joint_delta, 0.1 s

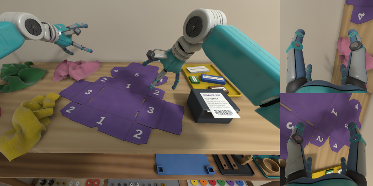R joints 32 3 -18 85 21 -81 59, 549 -76 111, 40 33 -85, 83 -53 19, 126, tips 0 -73 123, 72 0 123, 0 72 123, -72 0 123. L joints 37 24 -13 68 30 -35 56, 716 281 193, 89 -21 -42, -42 -76 -51, 126, tips 0 73 123, 73 0 123, 0 -73 123, -73 0 123. Torso joints 606. Base. Head 0 40. Camera 161 0 349, 76 0 -65, 0 -100 0

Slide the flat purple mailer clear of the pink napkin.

Rm500500500 L524469496444543464467500 B500500500
